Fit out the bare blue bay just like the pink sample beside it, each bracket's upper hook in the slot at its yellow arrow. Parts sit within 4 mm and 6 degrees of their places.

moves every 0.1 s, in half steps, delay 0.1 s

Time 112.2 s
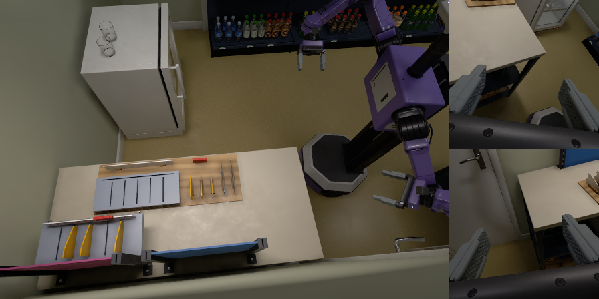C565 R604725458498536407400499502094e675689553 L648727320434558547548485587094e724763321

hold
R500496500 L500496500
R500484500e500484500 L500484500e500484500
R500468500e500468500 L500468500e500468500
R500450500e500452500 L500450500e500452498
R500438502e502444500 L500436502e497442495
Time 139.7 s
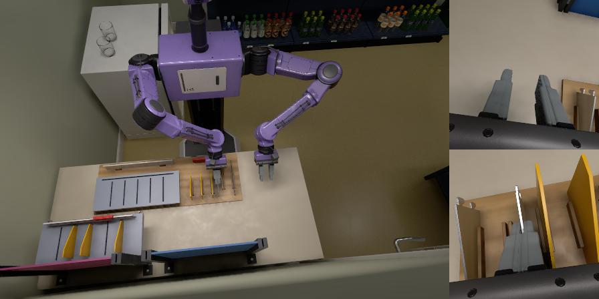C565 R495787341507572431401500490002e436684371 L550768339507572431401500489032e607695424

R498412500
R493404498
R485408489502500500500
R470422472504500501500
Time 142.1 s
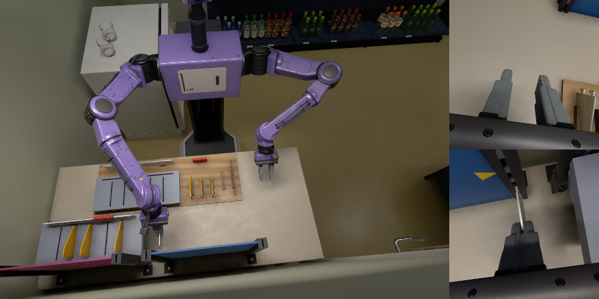C565 R439763278505588453400500490002e396685371 L550768338507572431401500489032e607695424

hold
hold
hold
R503500497
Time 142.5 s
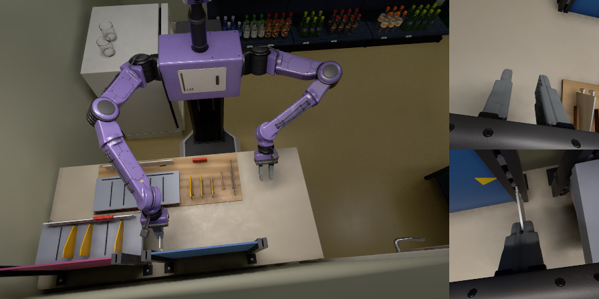C565 R440763278505588453400500490002e396686371 L550768339507572431401500489032e607695424

R507500494
R510498489
R509498485
R507498480
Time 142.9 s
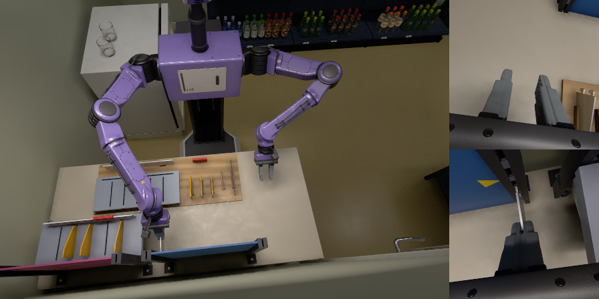C565 R441763276505588453400500490002e398687370 L550768339507572431401500489032e607695424

R505500480
R502502485
R502504491
R500510498
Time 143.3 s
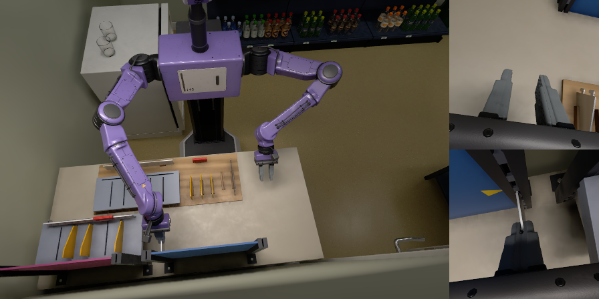C565 R442764273505588453400500490002e401689369 L550768339507572431401500489032e607695424

R500512500
R500514500
R500512500
hold
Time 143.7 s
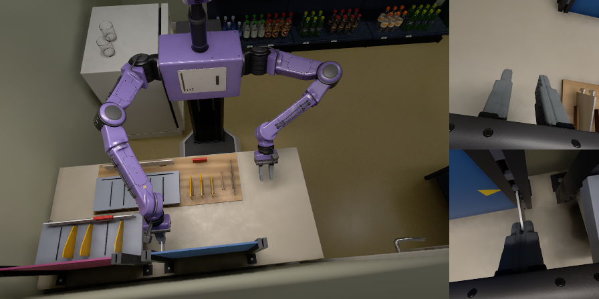C565 R442766273505588453400500490002e401690369 L550768339507572431401500489032e607695424

hold
hold
hold
R500504500502500500521
hold
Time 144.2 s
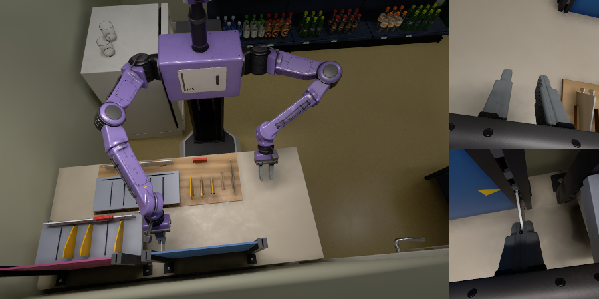C565 R442766273505588452400500490002e401690369 L550768339507572431401500489032e607695424

hold
hold
R499492504 L488500503
R499478511 L469502508
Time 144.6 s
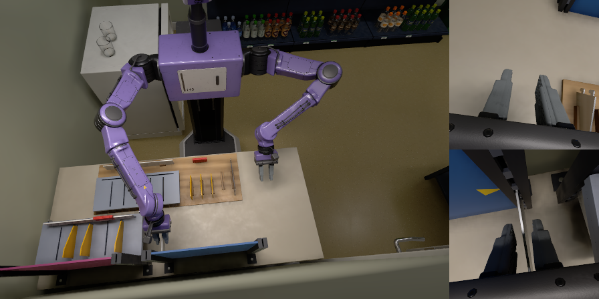C565 R442766273505588453400500490023e401690369 L550768339507572431401500489032e606695423

R496462524 L437506513
R496446542502500500500 L404508522
R494442565503500497507 L381512527
R492452591504500493500 L367512529
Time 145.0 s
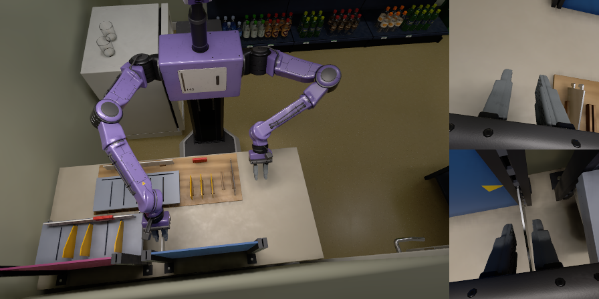C565 R441760277505588453400500490027e396683372 L539769341507572431401500489032e600692412

R489466614506500490507 L371512530
R488476627505498488500e413452563 L381512527
R485482629507498486506e412464567 L410510520
R479488625507498486500 L446508513
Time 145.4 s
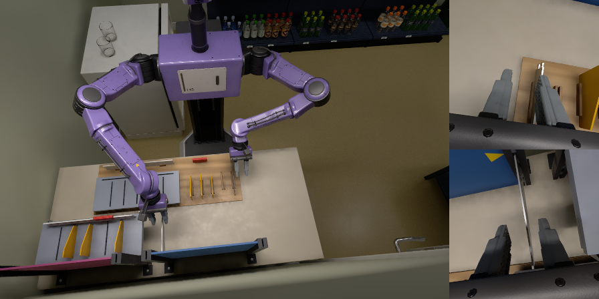C565 R439754295510589455401506490043e381675382 L518771346508572431401500489032e585692395

R468496611507498486507 L477506506
R451504594507498488500
R430514573509500487506
R408524552509500485500 L500500500
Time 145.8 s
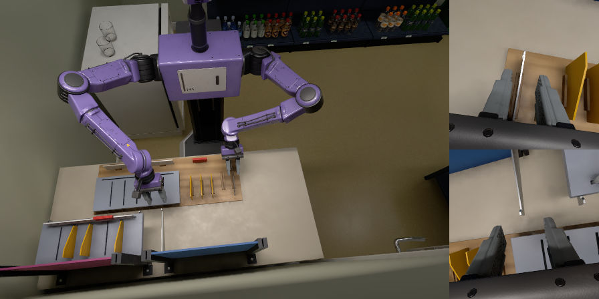C565 R433753313517589458402514489056e367676394 L514772347507572431401500489032e583692393

R392532537507500486507
R383536527507498486500
R378538522507498486506
R377538518507498488500
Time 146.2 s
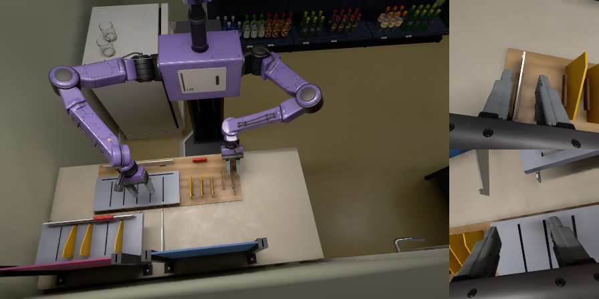C565 R416758320525589462403523489069e353687407 L514772347507572431401500489032e583692393

R377540518507500488507
R377538518505500488500
R377538520505500488506
R377538520505498486500
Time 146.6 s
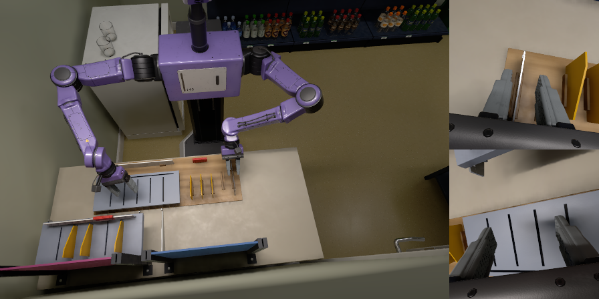C565 R395764323532588465405530490082e347699420 L514772347507572431401500489032e583692393

R377538520507498486507
R377538518507498488500
R383536517505500488504
R395534516504500491500
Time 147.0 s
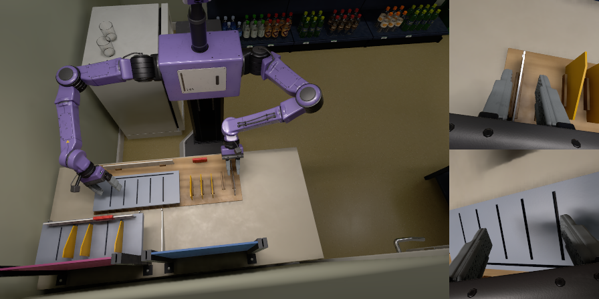C565 R374770326539586468408538490093e345706425 L514772347507572431401500489032e583692393

R420528511504500493500
R452518508
R480508501
hold
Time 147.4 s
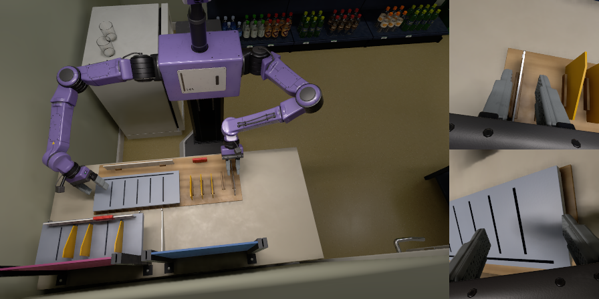C565 R362775328543585470410543491093e346706425 L514772347507572431401500489032e583692393

hold
hold
hold
L501514496
L504530491
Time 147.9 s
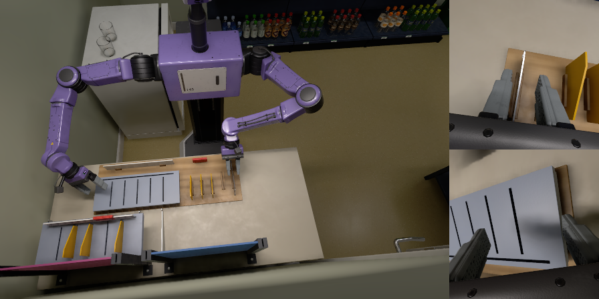C565 R361775328543585470410542491093e346705425 L514772347507572431401500489032e583692393

L504552484
L506566482500500500494
L504568484
L503560489500502500497
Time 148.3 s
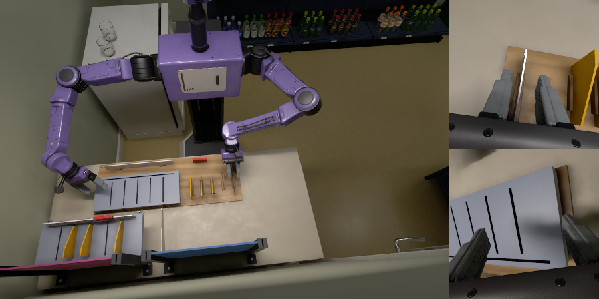C565 R361775328543585470410542491093e346705425 L514781344508572431401500489026e581698391

L503544495
R500500502 L501528498
L500514500
hold
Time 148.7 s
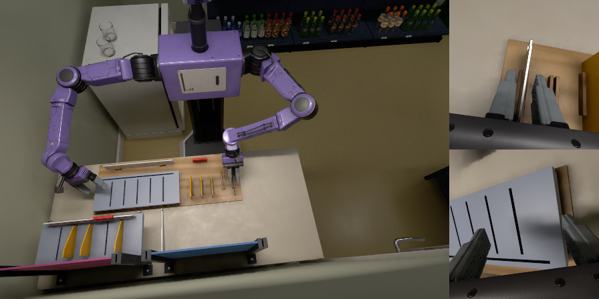C565 R361775328543585470410542491093e346705425 L515788343507572431401500490024e580702390

hold
L500500500500500500476
hold
hold
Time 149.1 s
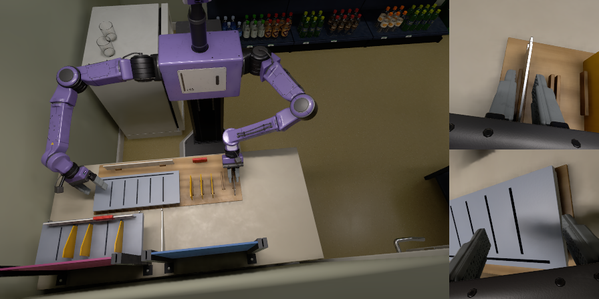C565 R361775328543585470410542491093e346705425 L515789343507572431400500490004e580702390

hold
hold
hold
L500486500
L500468500
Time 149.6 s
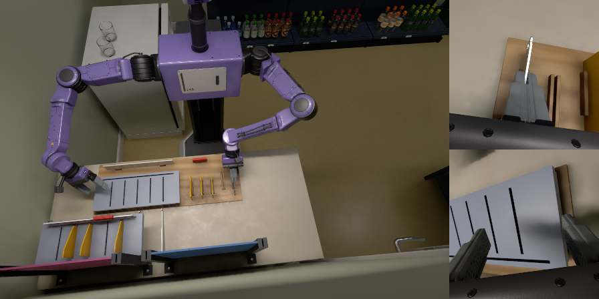C565 R361775328543585470410542491093e346705425 L515789343507572431400500490002e580702390

L502444493
L506428484502500501500
L513426462507498502500
L520432439513498501500
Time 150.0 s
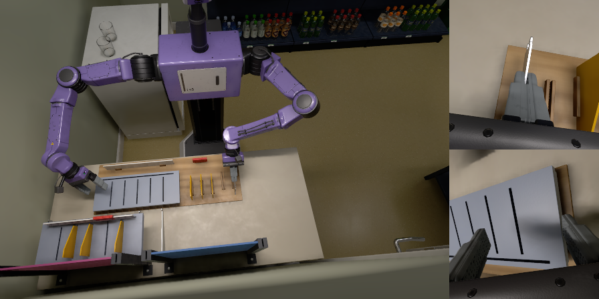C565 R361775328543585470410542491093e346705425 L515780341507572431400500490002e583696393

L528442413517500502500
L531448400519500501500
L535452390519500503500
L535454390519500503500
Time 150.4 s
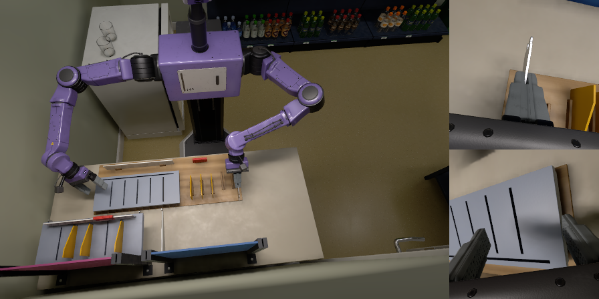C565 R361775328543585470410542491093e346705425 L520770327507579439401501489002e584692394

L535456390519500503500
L533458393519500503500
L528466396515500502500
L525476401513500501500
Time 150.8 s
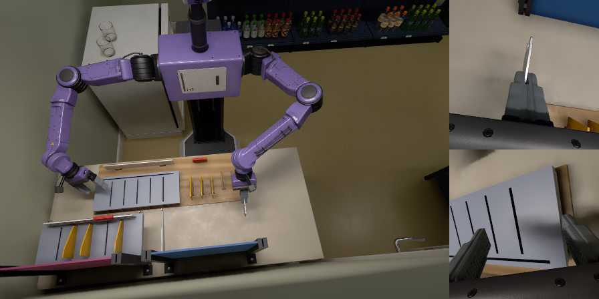C565 R361775328543585470410542491093e346705425 L525764309506586449401500489002e580691391

L521486408
L516496416504500501500
L511504427
L508508440
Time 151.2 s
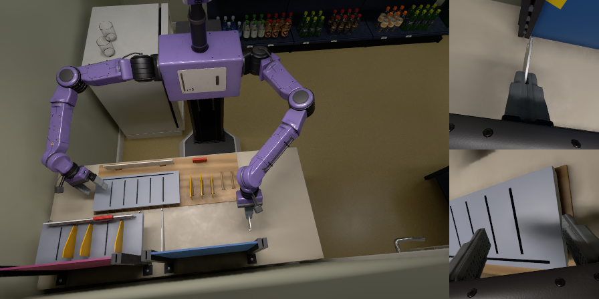C565 R361775328543585470410542491093e346705425 L529761293505588453401500489002e571694386

L505508462
L503508481
L500504494
hold
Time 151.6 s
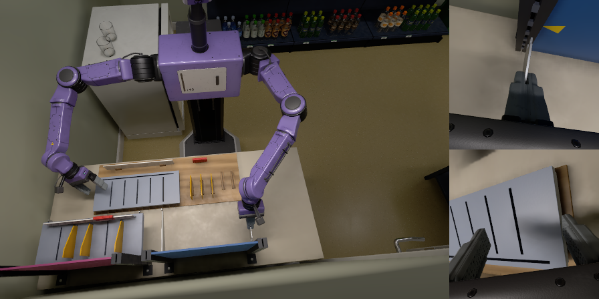C565 R361775328543585470410542491093e346705425 L529763287505588453401500489002e567696384

hold
hold
L504500499502502500500
L505500495
L510500489
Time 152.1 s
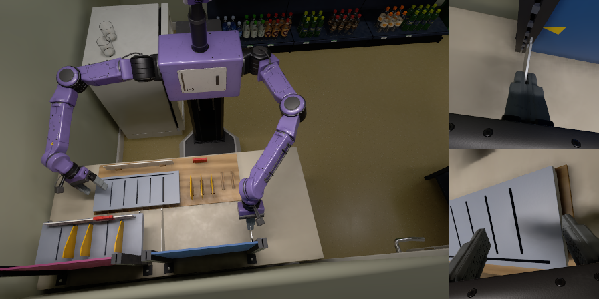C565 R361775328543585470410542491093e346705425 L530763286505588453401500490002e567696384

L508500484
L507500480
L505500478
L504500483
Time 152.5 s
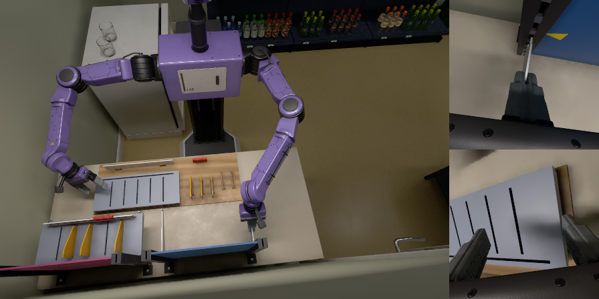C565 R361775328543585470410542491093e346705425 L531763284505589454400500490002e564698383

L501502489
L501508498
L500514500
L500516502
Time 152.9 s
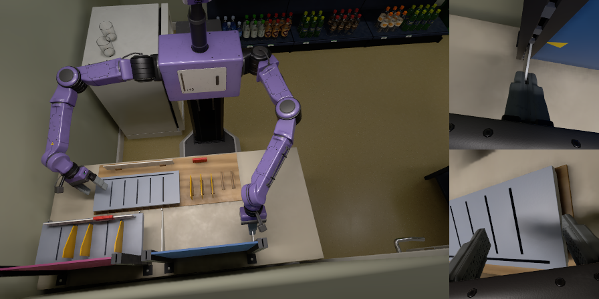C565 R361775328543585470410542491093e346705425 L531764282505589454400500490002e563699382

L500512500
L500506500
hold
hold
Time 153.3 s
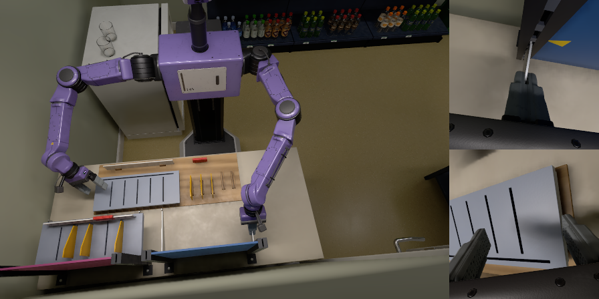C565 R361775328543585470410542491093e346705425 L531766282505588453400500490002e563700382

hold
L500506500502500500521
hold
hold
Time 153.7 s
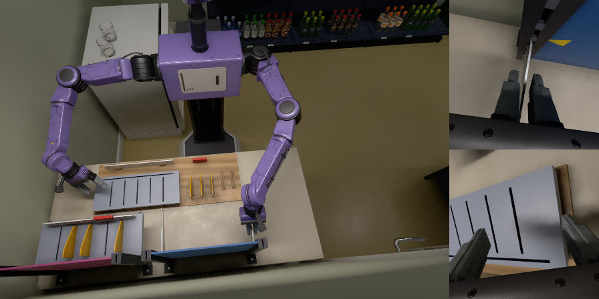C565 R361775328543585470410542491093e346705425 L531766282505588453400501490023e563700382

hold
L500490506
L499476513
L494458526500500502500
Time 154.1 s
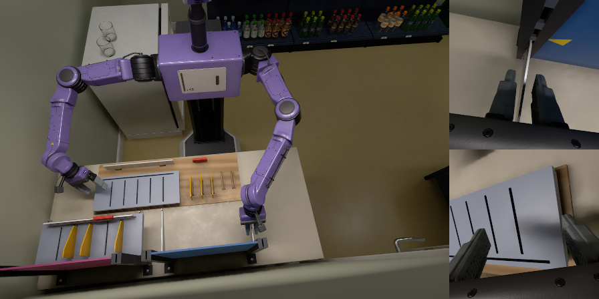C565 R361775328543585470410542491093e346705425 L531765282505588454400501490023e563699382

L486446545501500504503
L467448566501502506510
L444464588502500510500
L425482603503500514508
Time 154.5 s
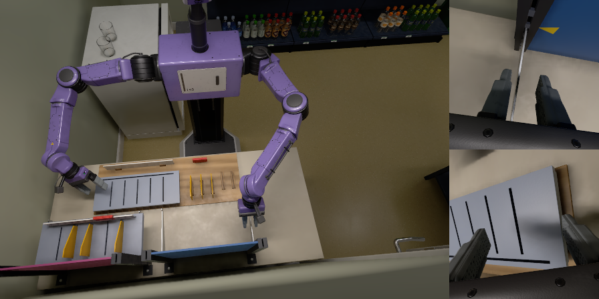C565 R361775328543585470410542491093e346705425 L526757292502589454400498491033e571692386

L412496610504500516500
L406500612504502517507
L404504610506502517500
L400506603504502517508
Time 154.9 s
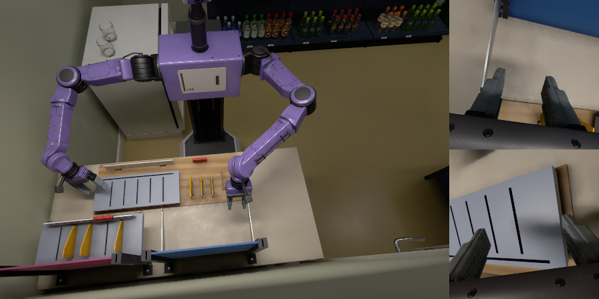C565 R361775328543585470410542491093e346705425 L511757310494589455401489491048e576689389

L393512592504502517500
L385520578504502517508
L377528561505502519500
L369534547504500517508
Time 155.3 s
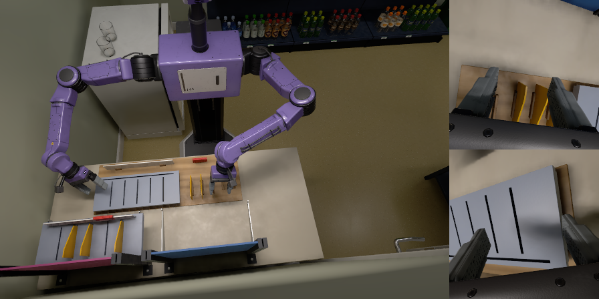C565 R361775328543585470410542491093e346705425 L493759324485589457403479491064e573690387

L365538538504500517500
L362538532504502517508
L361538530504502517500
L361540530504502517507
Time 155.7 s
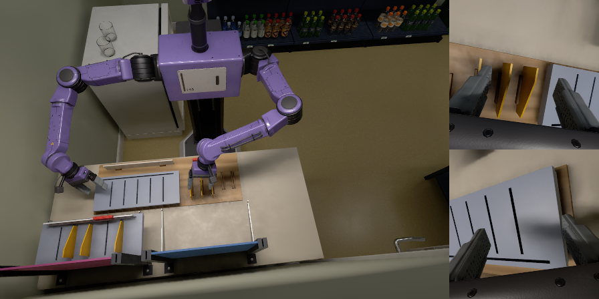C565 R361775328543585470410542491093e346705425 L470766329476588460405470491080e559696381

L361540530502502518500
L367538527502500518507
L376536524502500516500
L404530520501500514500
